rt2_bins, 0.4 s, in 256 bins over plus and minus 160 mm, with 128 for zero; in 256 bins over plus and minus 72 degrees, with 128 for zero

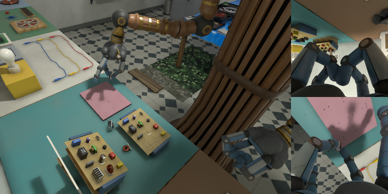R 496 -384 89, 28 5 -96, 43 -90 8, 12, tips 0 -16 178, 116 0 177, -1 15 178, -115 0 177. L 397 273 138, 73 -26 -63, -18 82 -54, 0, tips 0 7 97, 5 -5 107, 0 -13 125, -9 4 119. Base. Camera 756 315 652, -42 -58 -70, -84 53 6

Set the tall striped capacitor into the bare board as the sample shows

0 140 200 137 123 153 147 255 128 128 128 128 128 128 128 128 128 128 128 128 128 128 128 128 128 128 249 128 130 130 130 127 126 128 128 128 128 128 128 128 128 128
